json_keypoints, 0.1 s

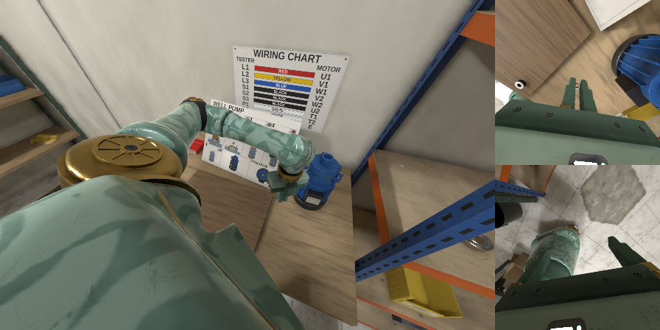R 258 -288 -13, 0 -1 -100, -12 -99 1, 110. L 375 251 122, 0 0 -100, 92 -40 0, 9. Base. Head 55 46. Camera 104 66 599, 40 57 -72, 82 -57 0
{"right": {"points": [257.9, -287.0, 107.2, 265.4, -223.4, -13.3, 250.0, -352.4, -12.3]}, "left": {"points": [376.1, 250.6, 242.1, 388.9, 244.9, 122.1, 362.1, 256.5, 122.2]}, "base": [0.0, 0.0, 0.000], "head": [0.961, 0.803]}

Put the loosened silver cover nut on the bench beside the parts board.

{"right": {"points": [258.1, -287.0, 107.1, 265.5, -223.4, -13.4, 250.1, -352.5, -12.3]}, "left": {"points": [366.0, 249.4, 194.9, 374.9, 245.2, 74.8, 356.4, 253.2, 74.9]}, "base": [0.0, 0.1, 0.000]}
